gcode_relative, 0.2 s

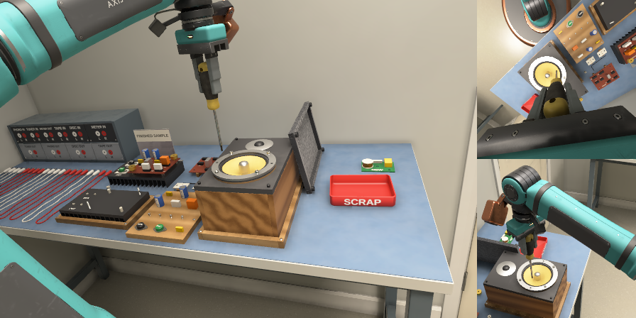R 394 -106 336, 0 0 -100, 45 89 0, 32. Camera -232 -413 476, 84 36 -42, 33 -93 -15

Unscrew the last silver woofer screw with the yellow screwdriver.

G91 G1 X-7.1 Y0.3 Z0.3 A-0.2 B-0.1 C-24.1 S22.6
